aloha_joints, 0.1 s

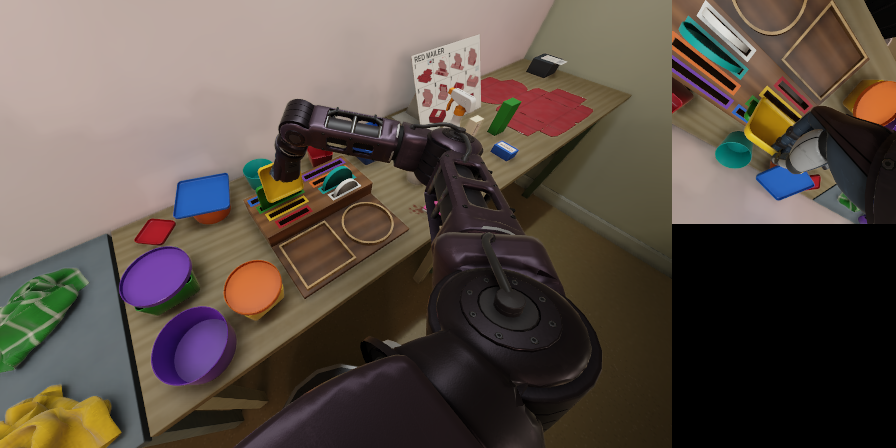R joints 70 52 -70 99 64 -70 -132, 597 -221 220, 91 6 -42, -42 14 -89, 0, tips 12 32 104, 20 42 106, 5 45 105, -9 36 47, -18 35 43. Torso joints 695. Base. Head -36 53. Camera 111 -46 628, 48 -35 -80, -59 -81 0
[1.224, 0.912, -1.219, 1.724, 1.125, -1.229, -2.301, 0.00, 0.012, 0.032, 0.104, 0.020, 0.042, 0.106, 0.005, 0.045, 0.105, -0.009, 0.036, 0.047, -0.018, 0.035, 0.043, 0.695, 0.000, 0.000, 0.000, -0.627, 0.928]

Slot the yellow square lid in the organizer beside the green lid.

[1.221, 0.893, -1.227, 1.637, 1.211, -1.199, -2.368, 0.00, 0.015, 0.047, 0.098, 0.018, 0.036, 0.103, 0.005, 0.038, 0.102, -0.009, 0.036, 0.047, -0.018, 0.035, 0.043, 0.695, 0.000, 0.000, 0.000, -0.627, 0.928]
